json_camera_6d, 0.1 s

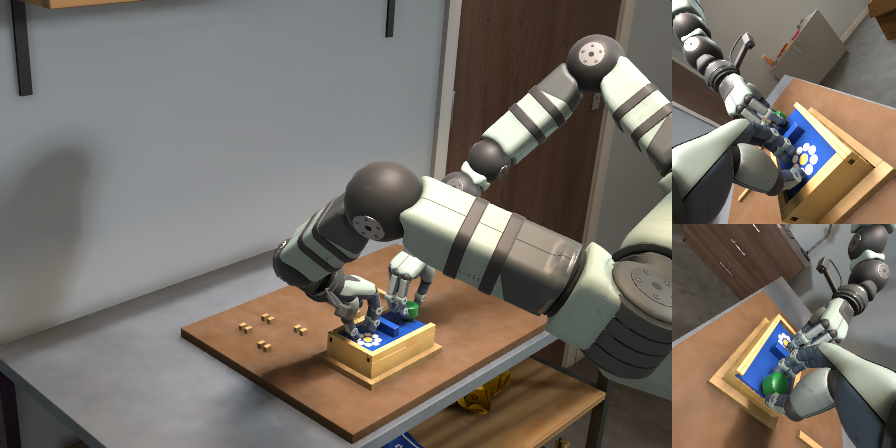R 121 135 1475, -5 92 39, -80 20 -57, 20, tips 10 25 104, 22 58 105, 6 58 105, -8 36 47. L 41 165 1415, 11 85 51, -70 43 -57, 15, tips 13 -26 104, 20 -53 105, 6 -53 106, -8 -34 55. Base. Camera 771, 4 -92 -38
{"right": {"position": [0.121, 0.135, 1.475], "rotation": [0.604, 0.340, -0.721, -0.795, 0.198, -0.573], "gripper": 0.020, "thumb": [0.010, 0.025, 0.104], "index": [0.022, 0.058, 0.105], "middle": [0.006, 0.058, 0.105], "ring": [-0.008, 0.036, 0.047]}, "left": {"position": [0.041, 0.165, 1.415], "rotation": [0.706, 0.299, -0.642, -0.700, 0.430, -0.570], "gripper": 0.015, "thumb": [0.013, -0.026, 0.104], "index": [0.020, -0.053, 0.105], "middle": [0.006, -0.053, 0.106], "ring": [-0.008, -0.034, 0.055]}, "base": [0.000, 0.000, 0.000]}

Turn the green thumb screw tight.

{"right": {"position": [0.121, 0.134, 1.474], "rotation": [0.599, 0.341, -0.725, -0.799, 0.196, -0.568], "gripper": 0.007, "thumb": [0.010, 0.024, 0.104], "index": [0.022, 0.059, 0.105], "middle": [0.007, 0.058, 0.105], "ring": [-0.008, 0.036, 0.047]}, "left": {"position": [0.040, 0.163, 1.414], "rotation": [0.706, 0.299, -0.642, -0.700, 0.430, -0.570], "gripper": 0.026, "thumb": [0.013, -0.020, 0.105], "index": [0.020, -0.059, 0.105], "middle": [0.006, -0.058, 0.105], "ring": [-0.008, -0.034, 0.055]}, "base": [0.000, 0.000, 0.000]}
